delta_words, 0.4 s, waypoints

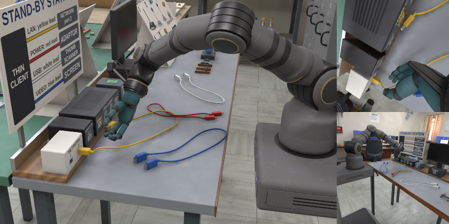R -143 475 903, -49 19 -85, 8 98 17, 25, tips 12 21 105, 18 58 105, 3 59 105. Base. Camera 552, 1 43 90, 100 -2 0

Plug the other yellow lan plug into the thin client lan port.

R right 40 up 13 away 68 tipaway 25 ccw 16 tipleft 3 close 1t500500500i500500500m500499500 B500500500
